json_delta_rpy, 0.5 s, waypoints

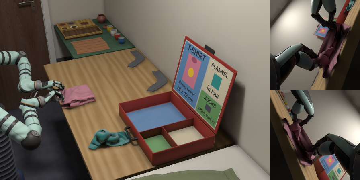R 523 -78 828, 77 0 -63, 58 40 71, 0, tips 12 51 98, 18 38 103, 4 36 100. L 544 47 825, 80 0 -60, -55 41 -73, 4, tips 13 -30 104, 19 -46 106, 3 -47 106. Base. Camera 272 -1792 1882, 32 80 -51, 92 -38 -2

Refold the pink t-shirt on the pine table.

{"right": {"position": {"x": -2.8, "y": 0.2, "z": 3.0}, "rotation": {"roll": -0.1, "pitch": 3.0, "yaw": 0.0}, "grip": 0.91, "thumb": {"thumb_x": 3.0, "thumb_y": -60.7, "thumb_z": 2.1}, "index": {"index_x": -0.8, "index_y": 44.9, "index_z": -0.9}, "middle": {"middle_x": -0.4, "middle_y": 36.6, "middle_z": 4.6}}, "left": {"position": {"x": -4.4, "y": -0.2, "z": 5.0}, "rotation": {"roll": 0.3, "pitch": 2.8, "yaw": 0.0}, "grip": 0.51, "thumb": {"thumb_x": 0.1, "thumb_y": 18.6, "thumb_z": 0.3}, "index": {"index_x": -1.3, "index_y": -19.7, "index_z": 0.1}, "middle": {"middle_x": 0.1, "middle_y": -18.4, "middle_z": -0.3}}, "base": {"forward": -0.4, "left": 0.0, "turn_left": 0.0}}
